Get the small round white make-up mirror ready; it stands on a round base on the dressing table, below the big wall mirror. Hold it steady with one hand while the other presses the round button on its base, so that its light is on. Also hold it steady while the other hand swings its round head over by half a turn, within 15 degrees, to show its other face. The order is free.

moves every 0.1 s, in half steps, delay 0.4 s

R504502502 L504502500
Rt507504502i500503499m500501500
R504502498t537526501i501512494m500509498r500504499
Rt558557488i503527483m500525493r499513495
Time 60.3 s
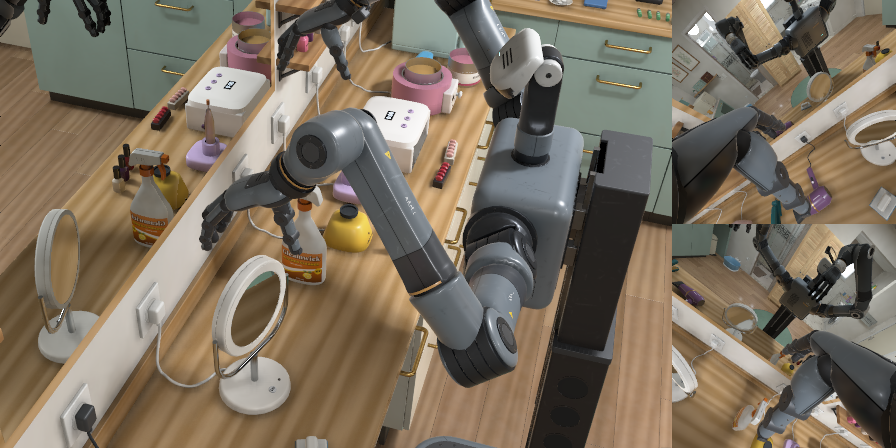C538 R497696615500600501405500530096t517487622i529606624m506607625r482607621e573681674 L479703499500600500596500473096t517513622i529394623m506393625r482393621e563720464

Rt552582468i504532476m500533487r497528485
Rt513589453i503524481m500530484r497530480
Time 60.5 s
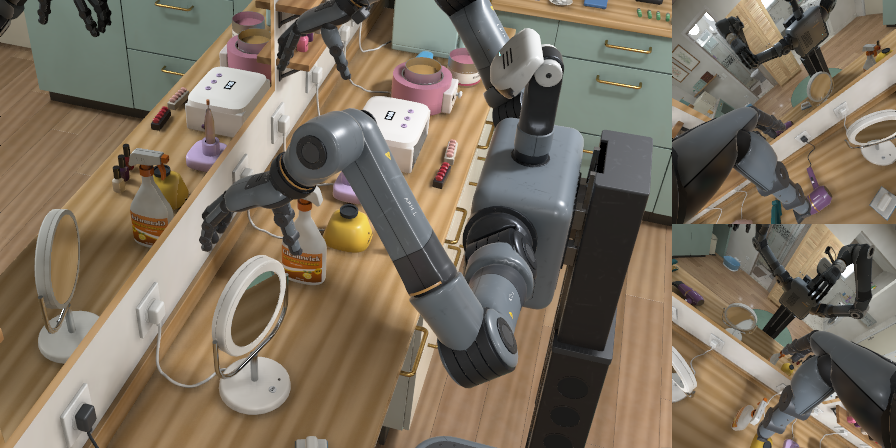C538 R497696615500600501405500530096t521489623i529607623m506608625r482607621e573681674 L479702499500600500596500473096t517513622i529394623m506393625r482393621e563720464

Rt484566462m500522484
Rt480533481i501506494m500510491r499509492
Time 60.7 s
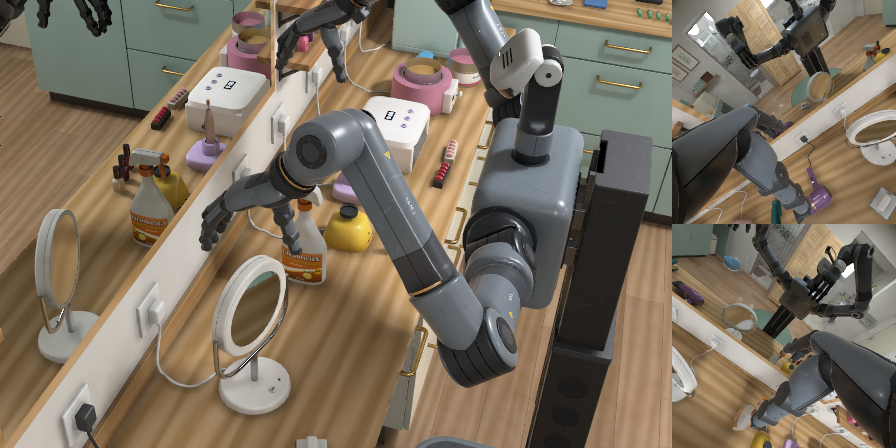C538 R497697615500600501405500530084t565522619i531622616m506624621r481615618e573681674 L479702499500600500596500473096t517513622i529394623m506393625r482393621e563720464

Rt487510496i500504496m500501499
Rt494497506i499496504m500470518r501489509
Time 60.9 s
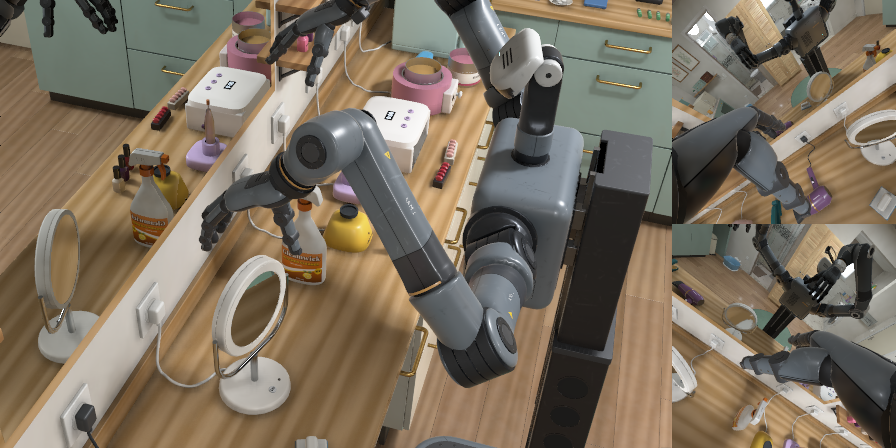C538 R497697614500600501405500530043t580580586i532636604m506643610r479636605e573681674 L479702499500600500596500473096t517513622i529394623m506393625r482393621e563720464

Rt491489513i498487511m500416513r506443521
Rt484483516i498481515m500396471r509404495
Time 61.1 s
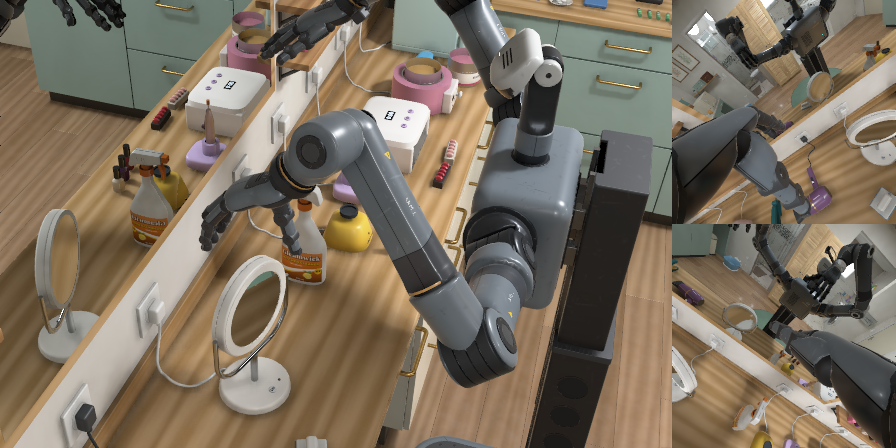C538 R497697615500600501405500530029t565599576i533637603m506650604r479641601e573681674 L479702499500600500596500473096t517513622i529394623m506393625r482393621e563720464

Rt478484512i498478514m500424443r507411455
Rt484487509m500471448r503452440
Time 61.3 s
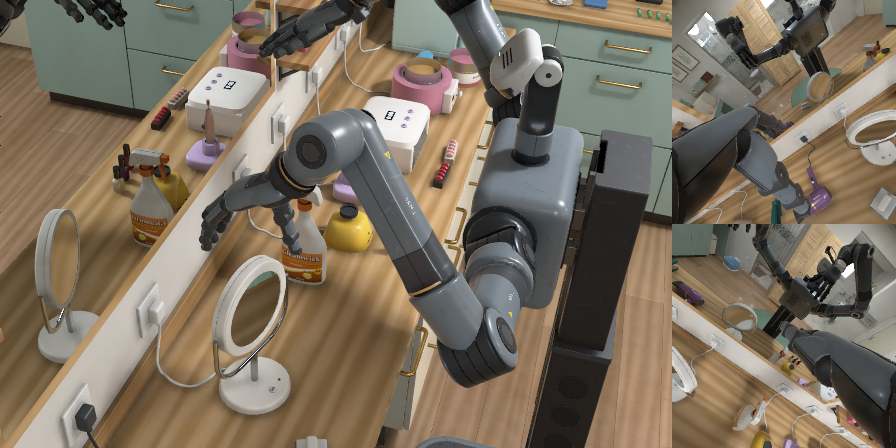C538 R497697615500600501405500530020t560598579i533637603m506633617r479635606e573681674 L479702499500600500596500473096t517513622i529394623m506393625r482393621e563720464

Rt491494501i499489505
Rt497495502m500500493
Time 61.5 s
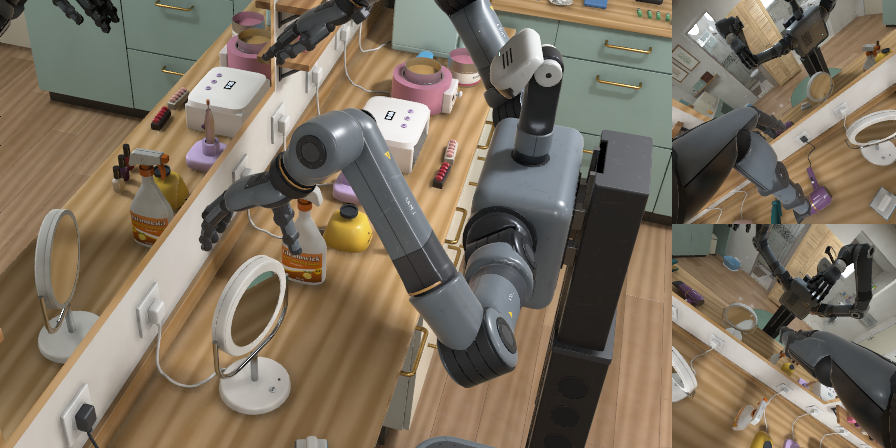C538 R497697615500600501405500530000t554591588i531627611m506569618r484586620e573681674 L479702499500600500596500473096t517513622i529394623m506393625r482393621e563720464

Rt497498501r500500496 Lm500501500r500501500
R506510494 L502508500502500500500t500495502i499506501m500506500r501506500
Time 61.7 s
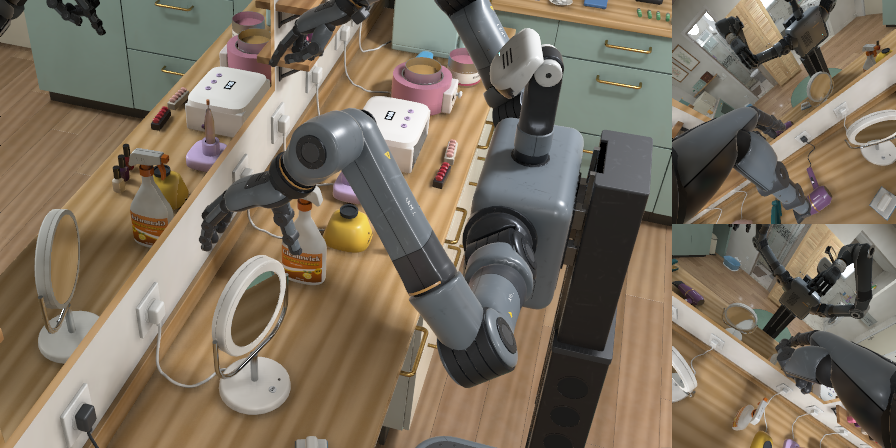C538 R497697615500600501405500530000t540582594i530615619m506540571r487537574e573681674 L479702499500600500596500473096t517513622i529394623m506393625r482393621e563720464

R505524488t498500499r500500499 L500520502508500500500t500489502i499511501m500512500r501512500
R505548478500498498500 L494538504516498497500i499511501m500512500r501512500
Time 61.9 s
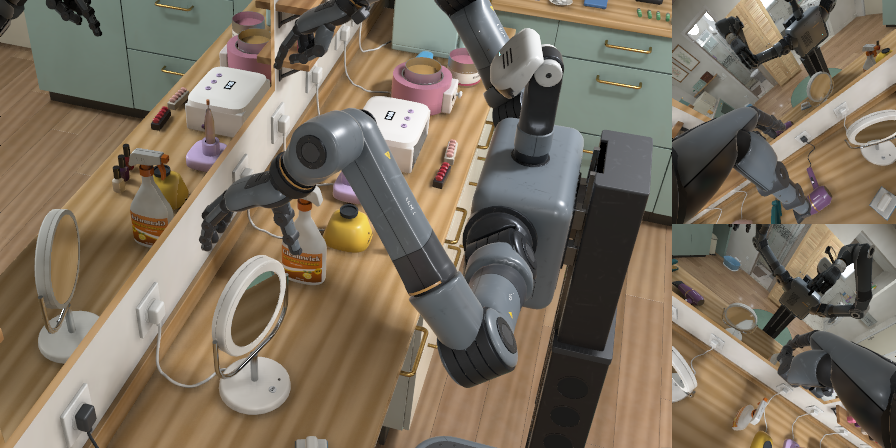C538 R497697615500600501405500530000t538579594i530611621m506540566r487538561e573681674 L479702499500600500596500473096t517513622i529394623m506393625r482393621e563720464

R506572464500496496500t500500499 L488556507524498495500t500489500i499512500m500512500r501512500
R508586454498496494500 L484568507528498495500t500490500i499512500m500512500r501512500
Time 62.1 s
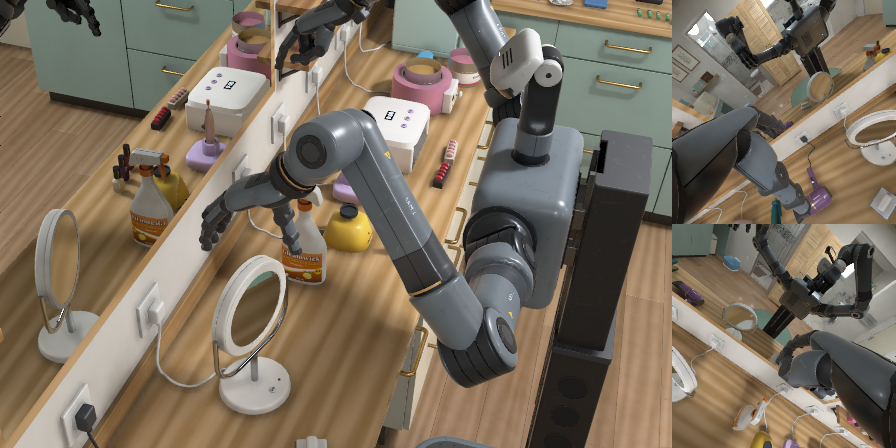C538 R497698614500600501405500530000t536577596i530610621m506540565r487537560e573681674 L478704500500600501596500473096t517510623i529398624m506397625r482397621e563720464

R509592447498496494500 L482572505530498494500t500490500i499511500m500511500r501511500
R511594445498496496500 L482574503532498494500t500495500i500504500m500505500r500505500
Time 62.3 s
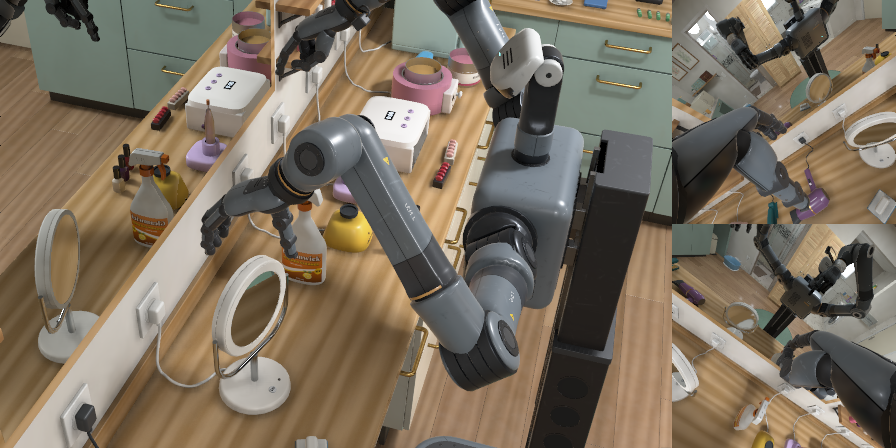C538 R497704611501600501404501529000t535578594i530610621m506540565r487537559e572682675 L477708501501600508597501474081t517502624i528405625m506405625r483405621e564723463

R513590443498496496500 L482576505532498494500t500496500i500503500m500504500r500503500e502498500
R515590443498496494500e457524474 L482576505532496494500t500497500m500502500
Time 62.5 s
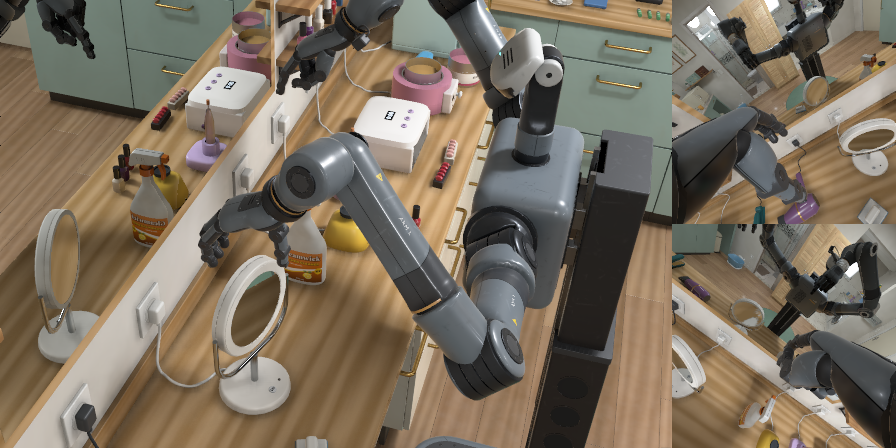C538 R498714606504600500404504527000t535578594i530610621m506540565r487538559e569684674 L475716502504598519597501475067t517496624i527414625m506412625r484413621e567726462

R515590443498496494500 L480576505532496494500t500497500
R515590443498496496500 L480574503532498494500i500502500m500501500
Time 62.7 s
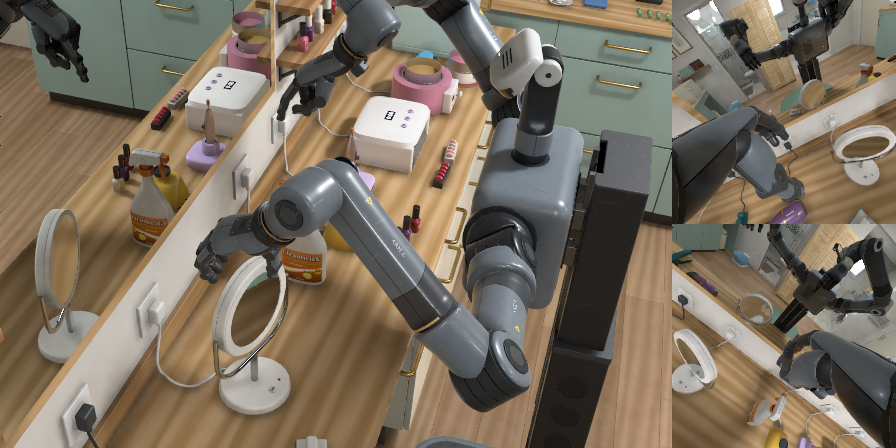C538 R499722601505600500404505526000t535578594i530610621m506540565r487538559e565686673 L473722502505596528597502476060t517493624i527417625m506416625r484416621e569731460

R513590441498496496500 L480576503532498494500t500490499i499507499m500504499
R513590441498496494500 L480576505532498494500t500499500i500501500m500501500
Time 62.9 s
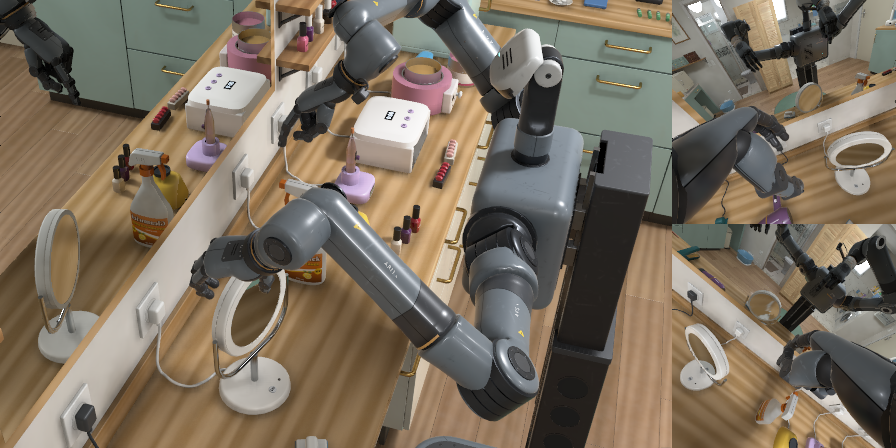C538 R500732595507600499403507525000t535578594i530610621m506540565r487538559e562687670 L471730503507592539597502477058t517491624i527417625m506417625r484417621e572733460

R513590443498496494500 L482576505534498494500i500498500m500499500
R513590445498496496500 L484576507532498494500e468484506
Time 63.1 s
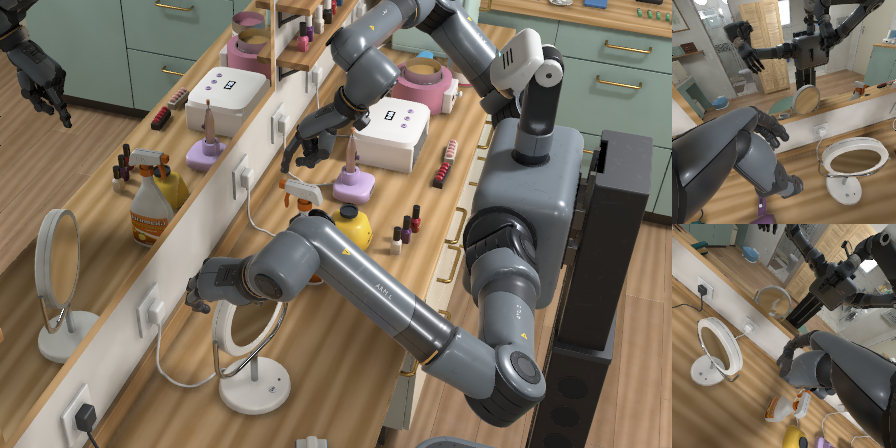C538 R501741589509600499403509523000t535578594i530610621m506540565r487538559e558689667 L468738504509586550598502479055t517490624i527418625m506418625r484417621e574735459

R513592447498496496500 L484578509532496494500
R511592449498496496500 L487578513532498494500
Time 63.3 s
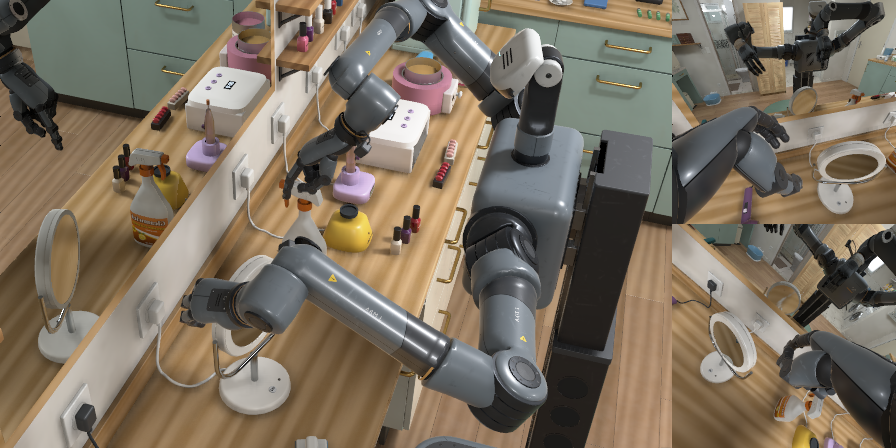C538 R503754581512599499403512521000t535578594i530610621m506540565r487538559e553692662 L465748505511578562598502480049t517486624i526421625m506420624r484417621e574738459

R509594451498496494500e473536481 L487576511532498494500e446524509
R506598454e466554456 L484576509532496492500e445558513
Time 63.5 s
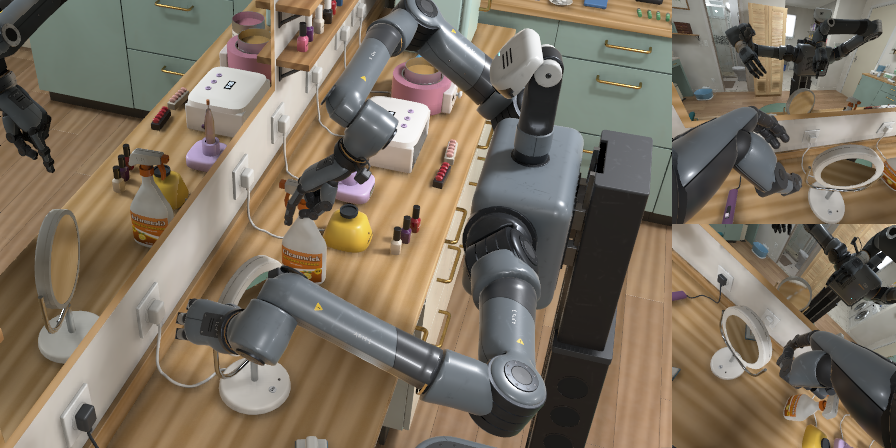C538 R504764575513599498403513520000t535578594i530610621m506540565r487537559e549695657 L463757506512569571598502482054t517488624i527419625m506418624r484417621e574739459

R504598456500498496500 L485576513532496494500e447574517
R502602462498496496500 L485580519532498494500e443574523
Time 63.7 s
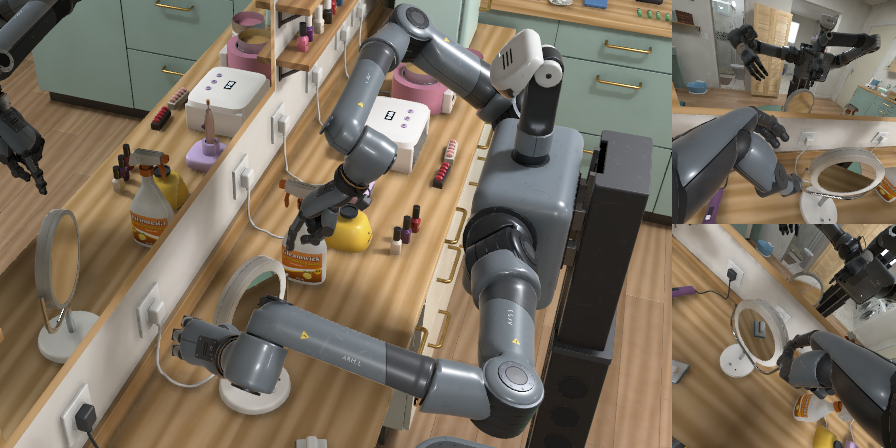C538 R505772571515599498403515519000t535578594i530610621m506540565r487538559e545699652 L461763506512562577598502483054t517488624i527418625m506418624r484417621e573741459

R500602470498496496500 L485582521530498494500
R497602476 L488580529524498495500
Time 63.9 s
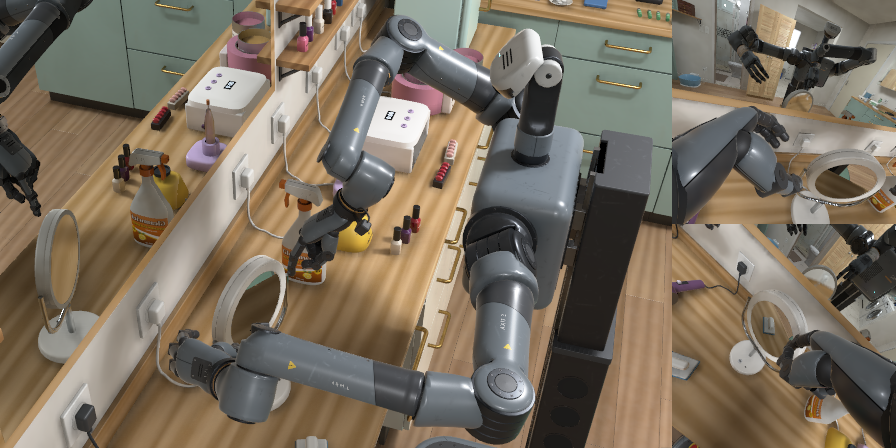C538 R505785565517599498403517517000t535578594i530610621m506540565r487538559e542703646 L458773507512550586599501485054t517489624i527418625m506418624r484417621e571747460

R493604482498500498500 L490584533518498497500
R489602491 L494580536512498499500
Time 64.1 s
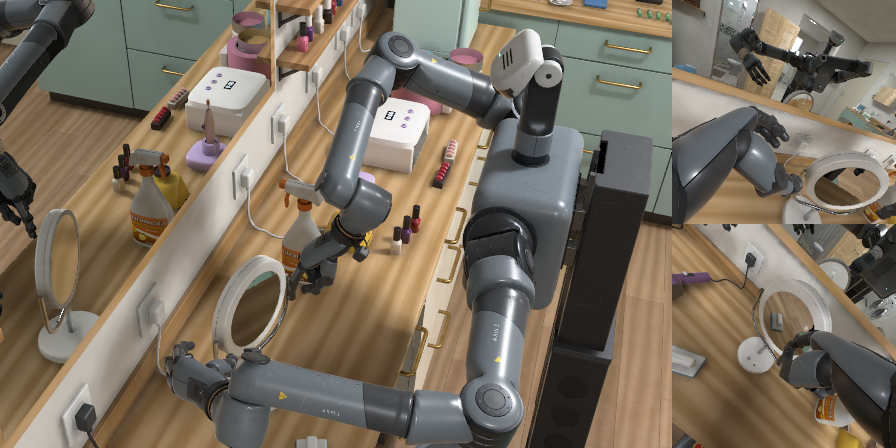C538 R505796561519598498403519515000t535578594i530610621m506540565r487537559e539710641 L456781509513539591599501486054t517489624i527418625m506418624r484417621e568755462

R486598499 L498572540
R486580503 L502552536500498500500e463528526
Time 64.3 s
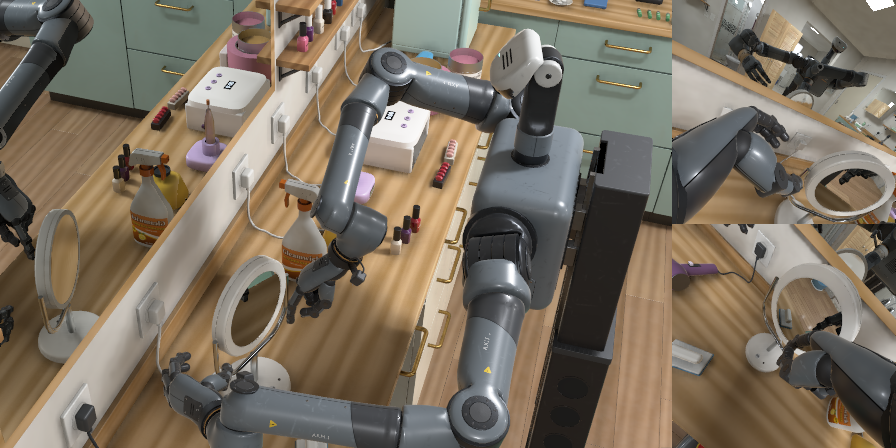C538 R505805559520598498403520515000t535578594i530610621m506540565r487537559e537716636 L454788512513532594599500486054t517489624i527418625m506418624r484417621e565763464

R490554507 L505532526
R496530506 L509516514
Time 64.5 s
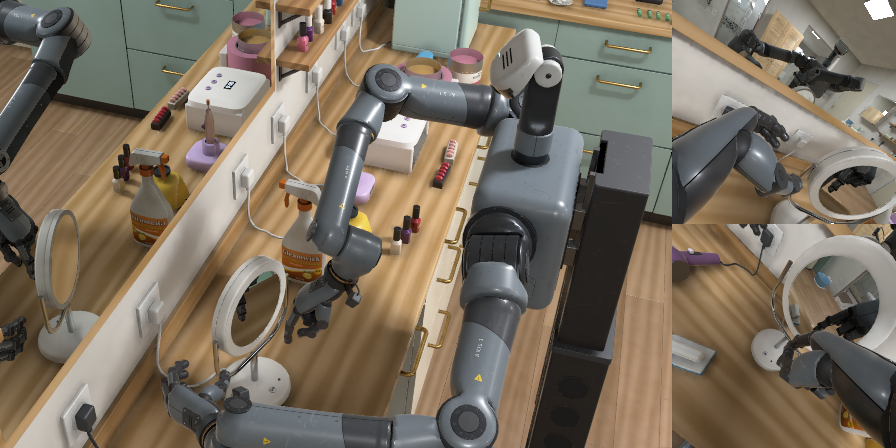C538 R503819557521598497403521514000t535578594i530610621m506540565r487537559e535723633 L453799517513527595599500487054t517489624i527418625m506418624r484417621e563770467

R500512502
L506502500
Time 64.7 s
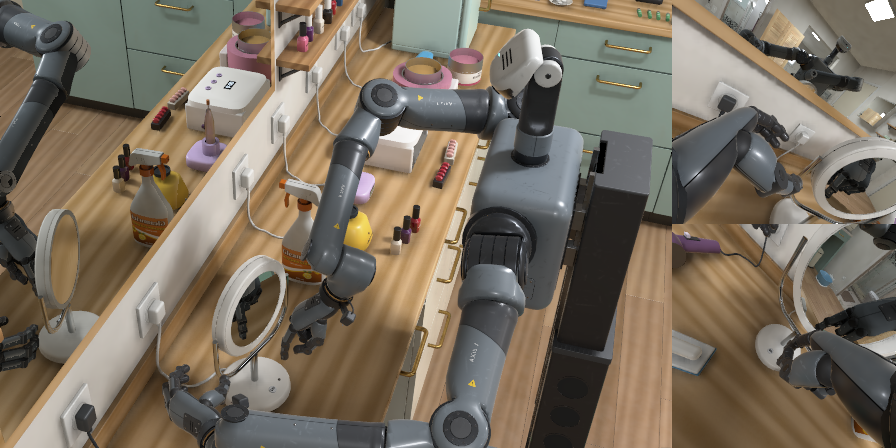C538 R502825557521598497403521514000t535578594i530610621m506540565r487537559e535728631 L452803520512527595599500487054t517489624i527418625m506418624r484417621e562773469

hold
L504500500
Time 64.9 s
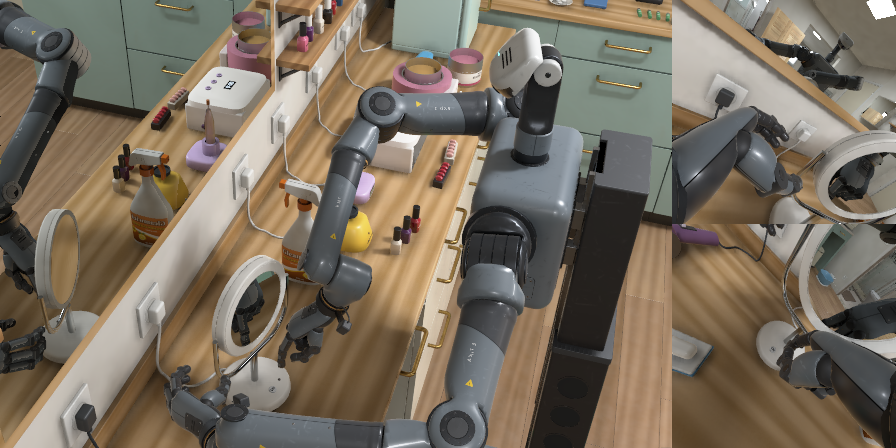C538 R501829558521598497403521514000t535578594i530610621m506540565r487537559e535731631 L453805522512528595599500487054t517489624i527418625m506418624r484417621e562774470

hold
hold
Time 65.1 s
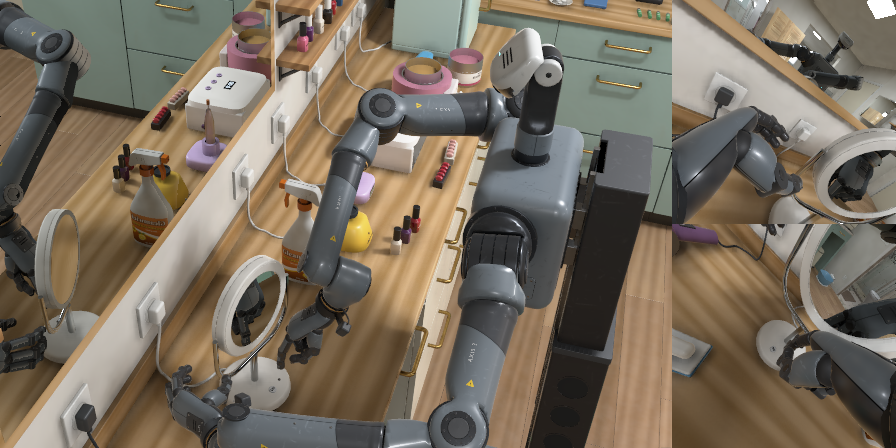C538 R501829558520598497403521514000t535578594i530610621m506540565r487537559e535731631 L453805522512528595599500487054t517489624i527418625m506418624r484417621e562774470

R506500500 L508500498
hold
L506500498
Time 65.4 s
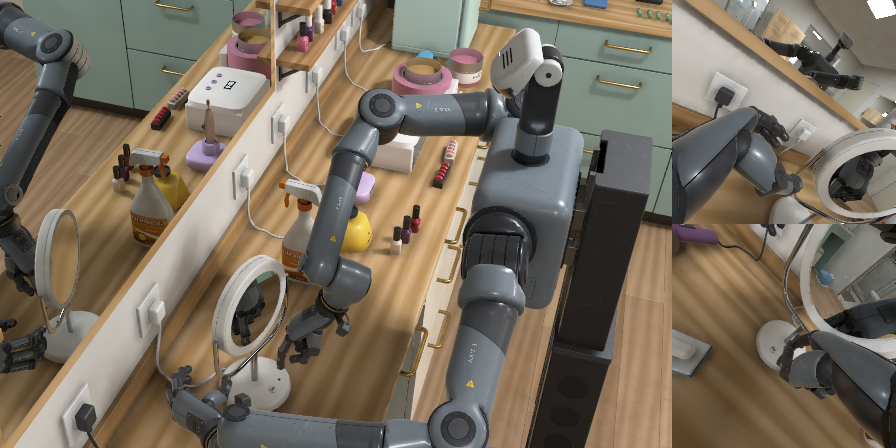C538 R501829558520598497403521514000t535578594i530610621m506540565r487537559e535731631 L453805522512528595599500487054t517489624i527418625m506418624r484417621e562774470

R504500500
hold
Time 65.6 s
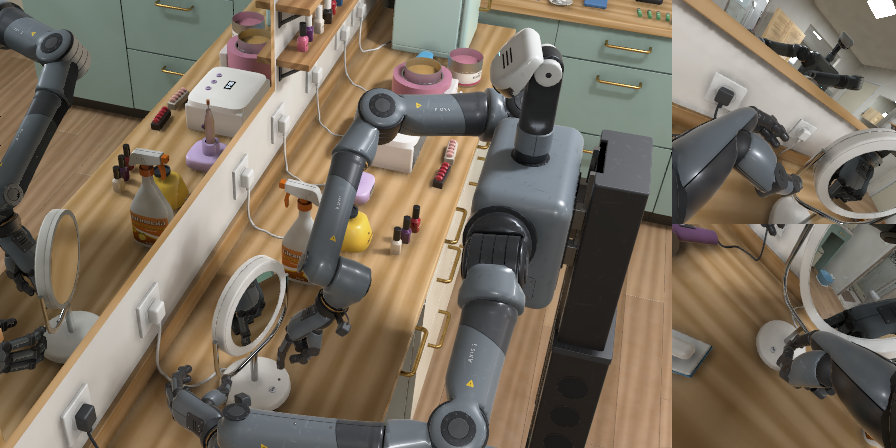C538 R501829558520598497403521514000t535578594i530610621m506540565r487537559e535731631 L453805522512528595599500487054t517489624i527418625m506418624r484417621e562774470

Lt500497500i500503500m500503500r500503500
R504502500 L506502508t500495500i500505500m500505500r500505500
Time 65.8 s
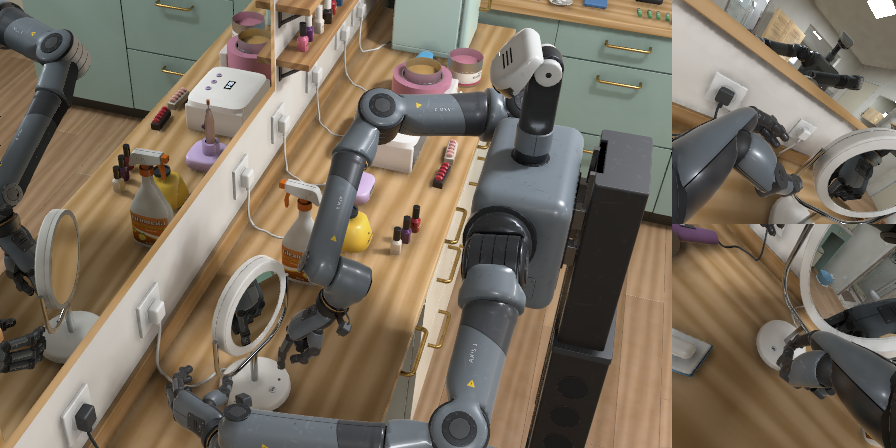C538 R501829558520598497403521514000t535578594i530610621m506540565r487537559e535731631 L453805522512528595599500487054t517489624i527418625m506418624r484417621e562774470

R502504498 L509504518
R500508498 L510510532t500496500i500505500m500505500r500505500
R498512496 L510512542t500496500i500505500m500505500r500505500
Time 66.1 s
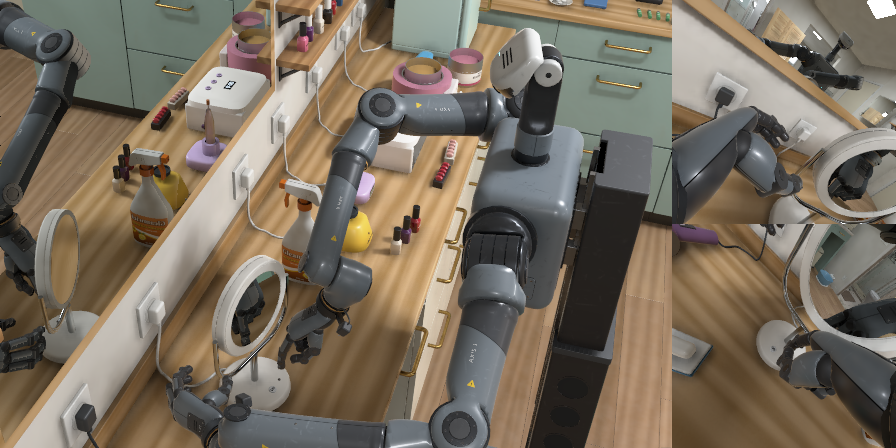C538 R501829558520598497403521514000t535578594i530610621m506540565r487537559e535731631 L453805522512528595599500487053t517488624i527419625m506418624r484418621e562774470

R496514494 L510514546t499496500i500505500m500505500r500505500
R494516494500498500500 L510512544t499496500i500505500m500505500r500505500
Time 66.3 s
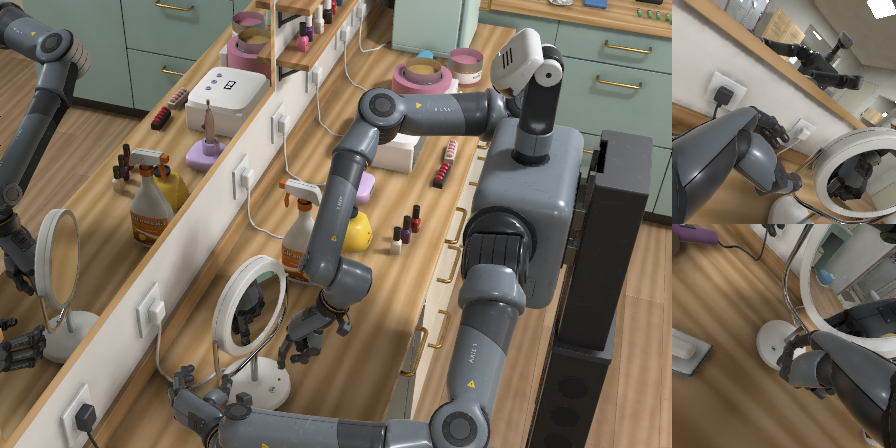C538 R501829558520598497403521514000t535578594i530610621m506540565r487537559e535731630 L454805523512528595599500488046t517485624i526422625m506422624r485421621e563774470

R492518494 L508510534t500496500i500505500m500505500r500505500
R492520492 L507506520t500495500i500505500m500505500r500505500e469504512
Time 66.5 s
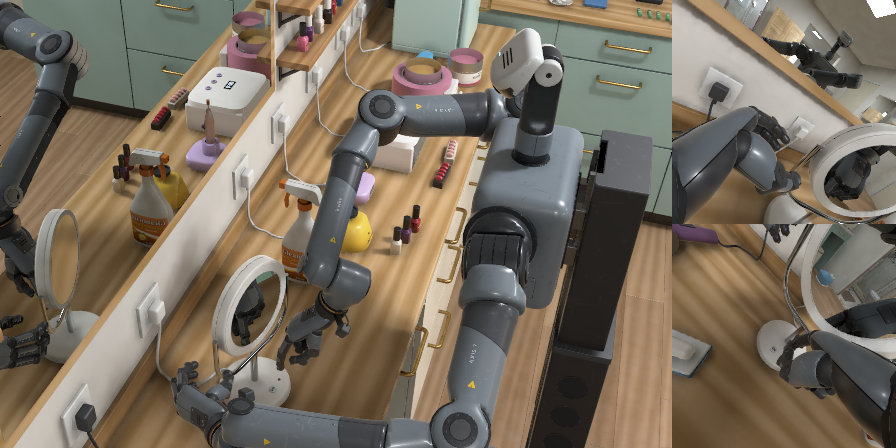C538 R500831558520598497403521515000t535578594i530610621m506540565r487537559e535732630 L454807528512528595599500487042t517483624i526425625m506425624r485424621e563775470

R494520492 L507504510t500495500i500505500m500505500r500505500
R494520496e500542502 Lt500495500i500505500m500505500r500505500
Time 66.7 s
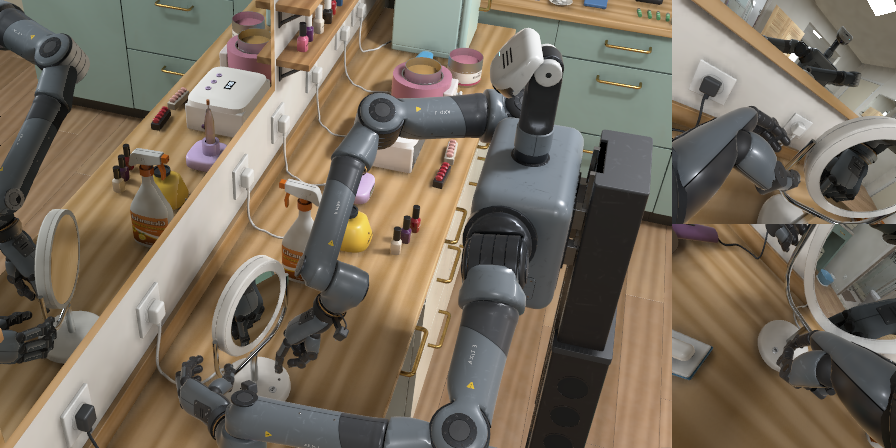C538 R499832557521598497403521514000t535578594i530610621m506540565r487537559e535733629 L455808533512528595599500487036t517481624i526428625m506428624r485427621e563776471

R498516498e501542510 L504500498t500495500i500505500m500505500r500505500
R502512498e500540508 Lt500495500i500505500m500505500r500505500
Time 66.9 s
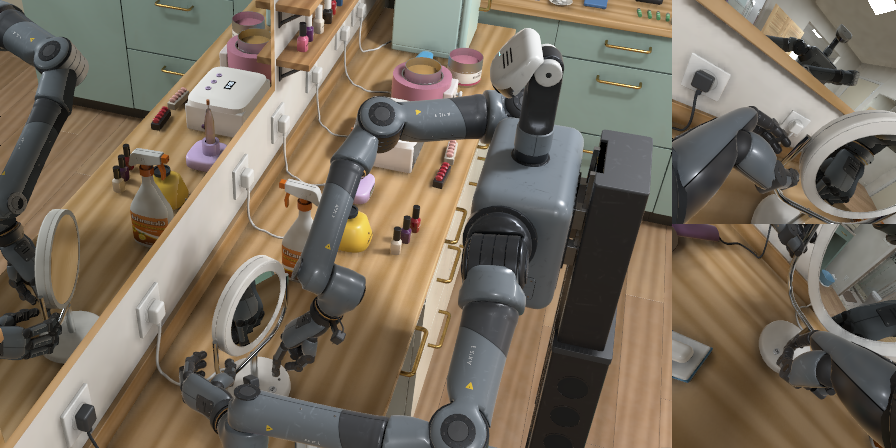C538 R498834556521598497403521514000t535578594i530610621m506540565r487537559e535735628 L455809536512528595599500487031t517478624i526431625m506431624r485430621e563776471

R502508498e500534506 Lt500494500i500505500m500505500r500505500
R504506500e500530506 Lt500494500i500505500m500505500r500505500
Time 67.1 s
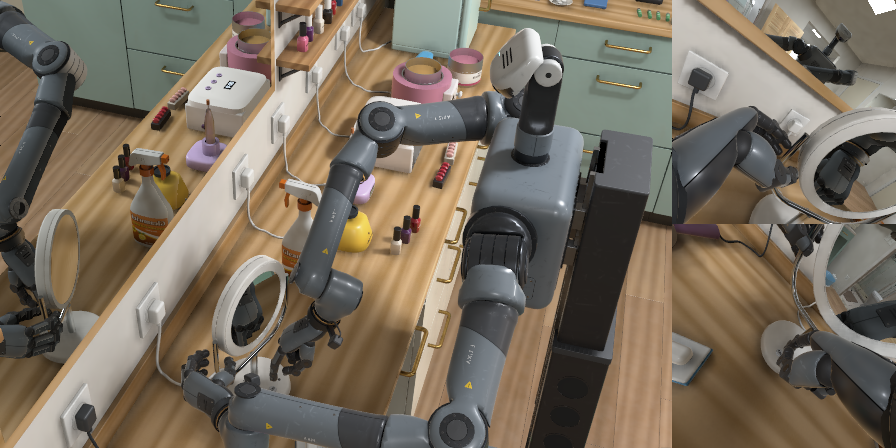C538 R497837556521598497403521514000t535578594i530610621m506540565r487537559e535738627 L455809536512528595599500487025t517475624i525434625m506434624r486433621e563776470

Lt500494500i500505500m500505500r500505500
R504502500 Lt500494500i499505500m500505500r500505500
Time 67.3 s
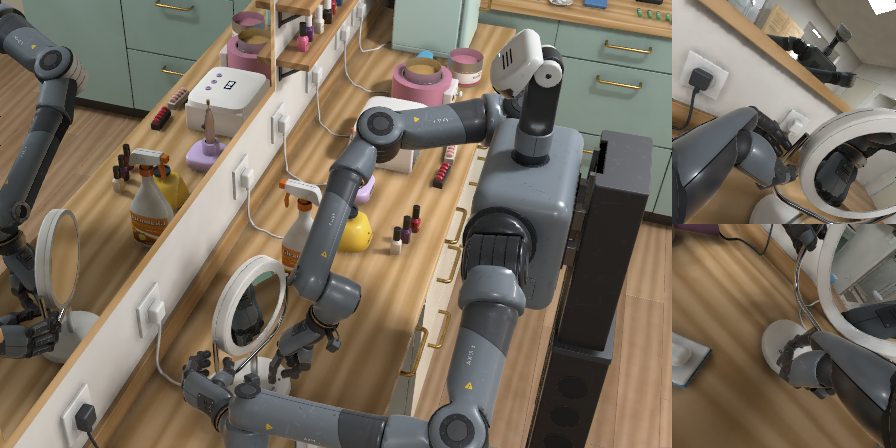C538 R496838555521598497403521514000t535578594i530610621m506540565r487537559e535741628 L455809536512528595599500487019t517472624i525437625m506437625r486436621e563776470

Lt500499500i499505500m500505500r500505500
Lt500500499i499506500m500505500r500506500
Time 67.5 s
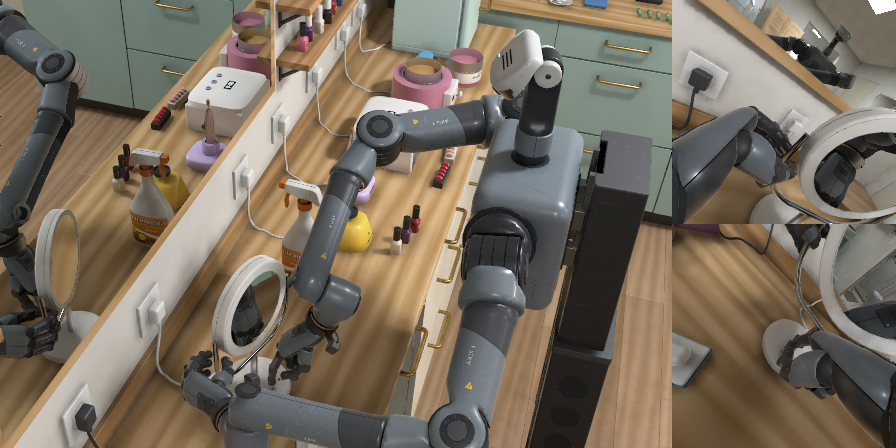C538 R496838555521598497403521514000t535578594i530610621m506540565r487537559e535743629 L455809536512528595599500487012t517469624i525440625m506440625r486439621e563776470

Lt501488496i500505498m500503498r501506500
Lt503471489i499512494m500506496
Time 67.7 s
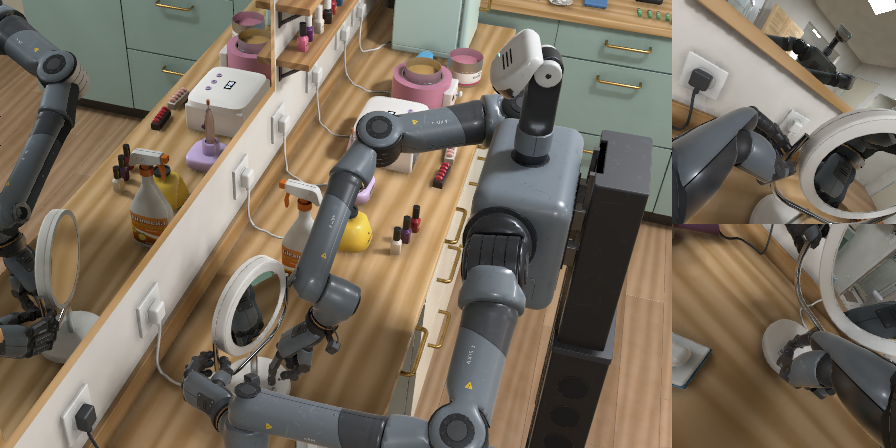C538 R496839555521598497403521514000t535578594i530610621m506540565r487537559e535743629 L455809536512528595599500487007t517466624i524443625m506443625r486442621e563776470

L506502500t506458479i499519489m500510494
L504502498t506458477i498520489m500511494r501508496
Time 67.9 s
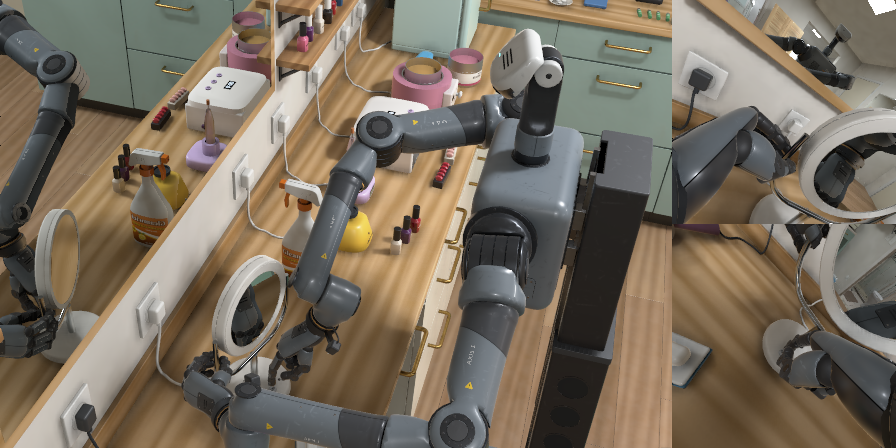C538 R496839555521598497403521514000t535578594i530610621m506540565r487537559e535743629 L455809536512528595599500488006t517467624i524446625m506444625r487445621e563776470

Lm500513493
hold
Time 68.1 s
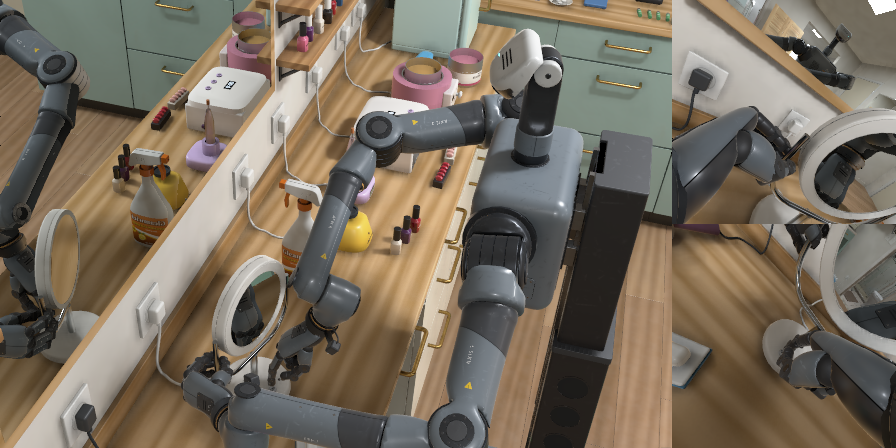C538 R496839555521598497403521514000t535578594i530610621m506540565r487537559e535743629 L455809536512528595599500487002t517465624i524448624m506445624r487448622e563776470

hold
R504502500
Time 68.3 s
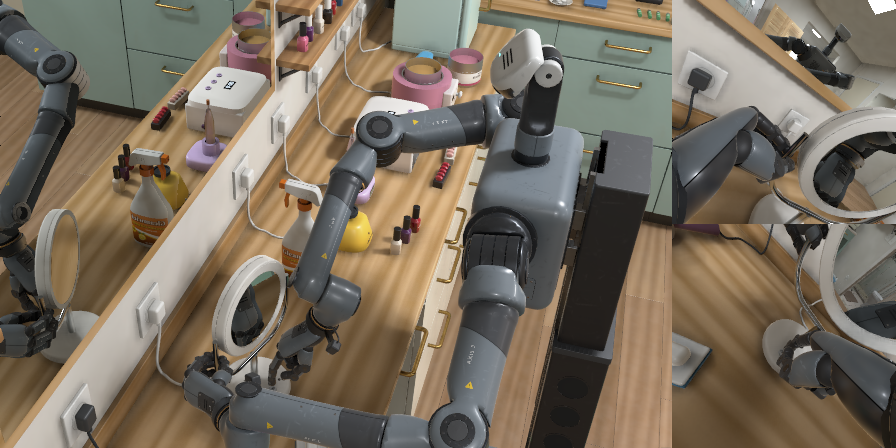C538 R496839555520598497403521514000t535578594i530610621m506540565r487537559e535743629 L456809536512528595599501487000t516463623i524448624m506445624r487447622e563776470

R504512500
R502522500e504536504
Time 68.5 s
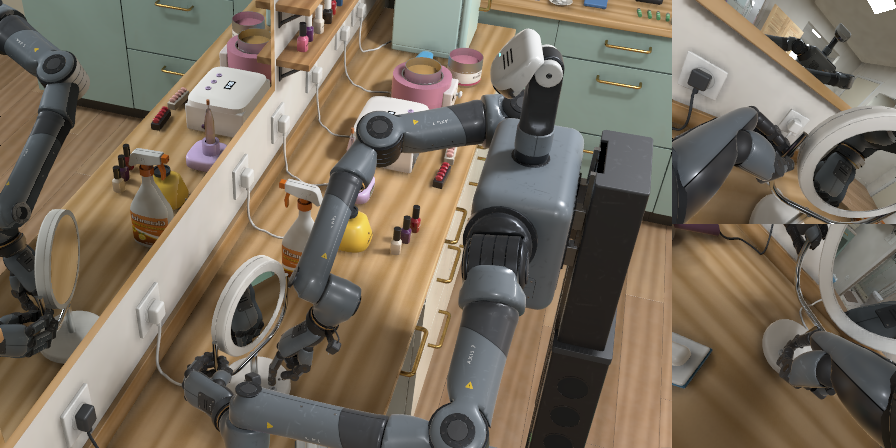C538 R496839555520598497403521514000t535578594i530610621m506540565r487537559e535743629 L455809536512528595599501487000t516463623i524448624m506445624r487448621e563776470

R502522500e504540506
R502518502e504534506
R504512502e502526504
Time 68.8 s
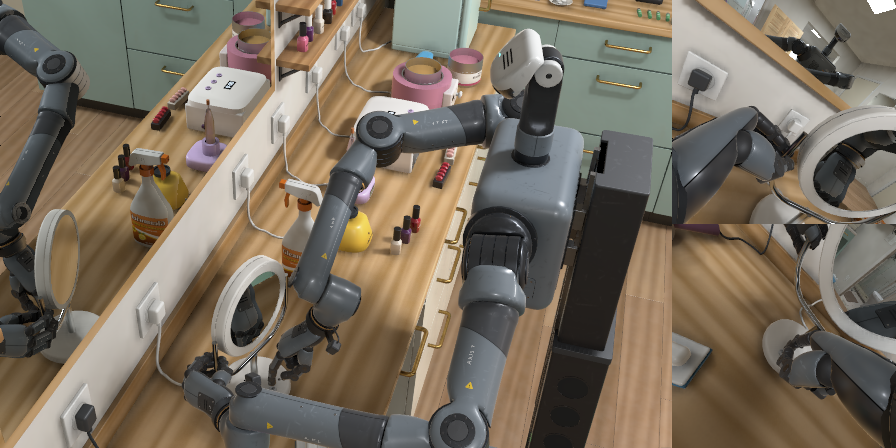C538 R496839555520598497403521514000t535578594i530610621m506540565r487537559e535743628 L455809536512528595599501487000t516463623i524448624m506445624r487448621e563776470

hold
hold
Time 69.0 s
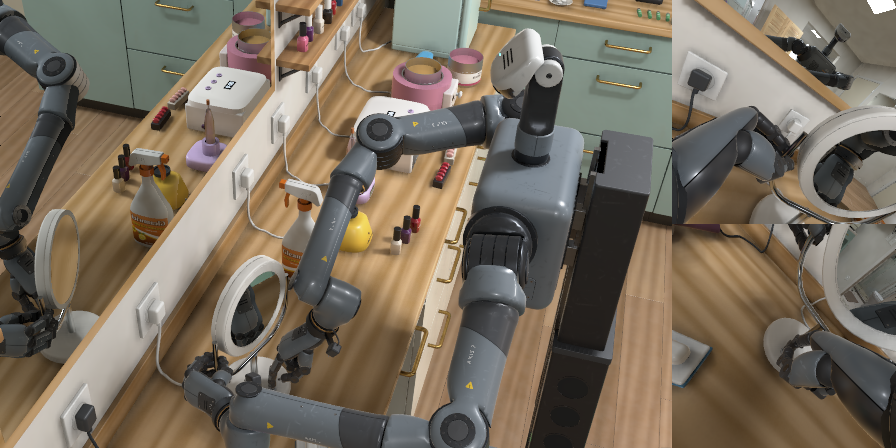C538 R496842555521598497403521514000t535578594i530610621m506540565r487537559e536747629 L455809536512528595599501487000t516463623i524448624m506445624r487448621e563776471

hold
R502490500e503520514
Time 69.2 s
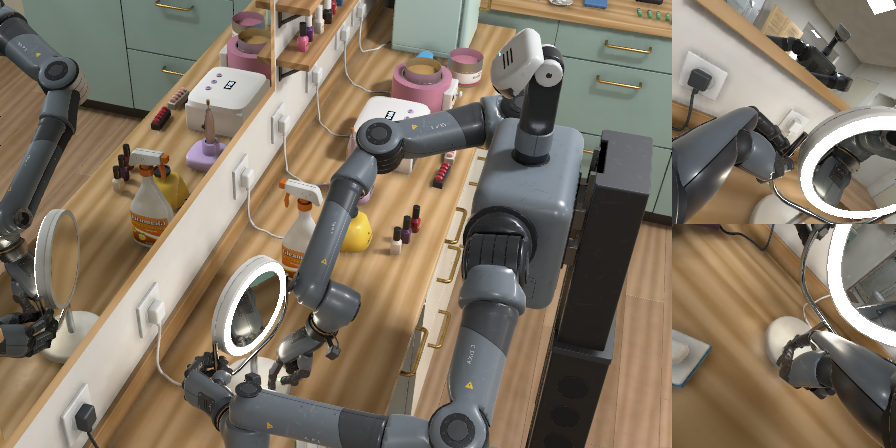C538 R496842555520598497403520513000t535578594i530610621m506540565r487537559e536748629 L455809536512529595599501487000t516462623i524448624m506445624r487447621e563776471

R502472502502500498500i500499500e501518522
R510450501502496506500
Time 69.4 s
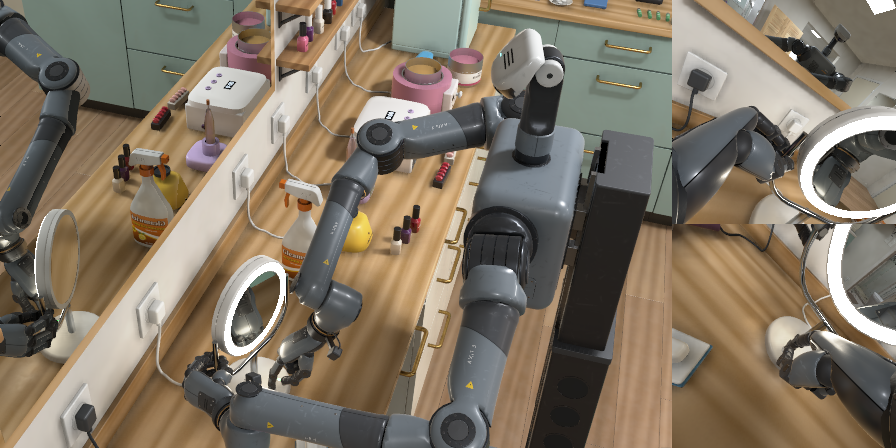C538 R497842555519598497403519513000t535578594i530611620m506540565r487537559e536748629 L455809536512529595599501487000t516462623i524448624m506445624r487447621e563776470

R518432501503492518500 L504502498
R520422503503488526500 L504502498502500498500
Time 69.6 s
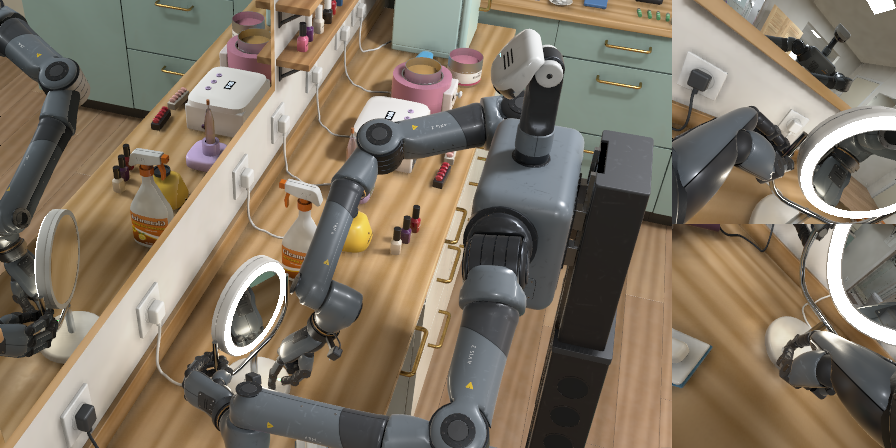C538 R497842555519598497403519513000t535578594i530611620m506540565r487537559e536748630 L455809536512528595599501487000t516462623i524448624m506445624r487447621e563776470

R520420507503486528500
R519418511501484528500
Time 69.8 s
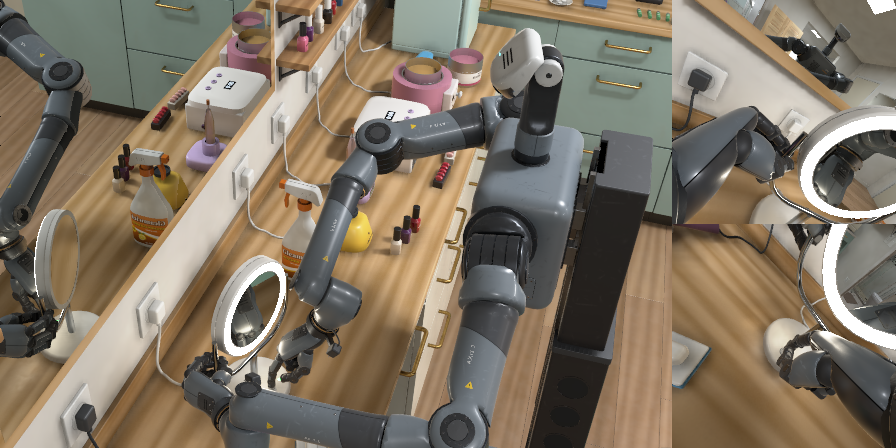C538 R496838556519598498403519513000t535578594i529610621m506540565r487537559e535747632 L455809536512528595599501487000t516462623i524448624m506445624r487447621e563776470

R517416513501484528500
R513414513501484526500
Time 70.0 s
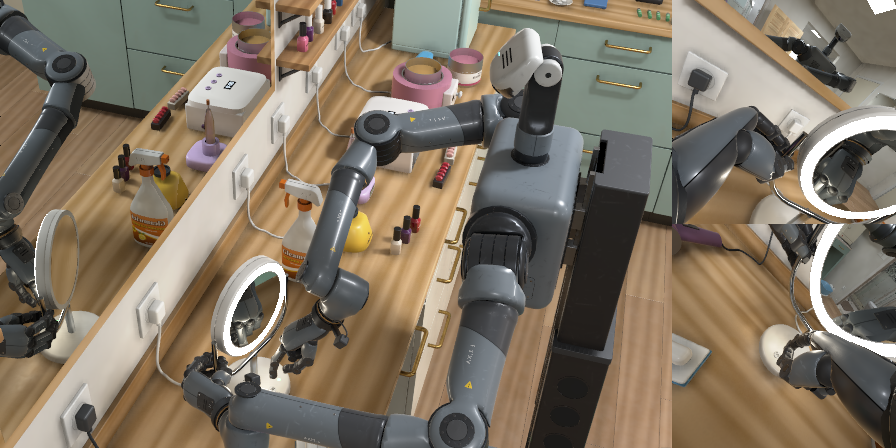C538 R498830556510599499401510510000t535578594i529609621m506540565r487537559e534739634 L455809536512528595599501487000t516462623i524448624m506445624r487447621e563776471

R509412514499486522500e512434537
R505416514499488520500
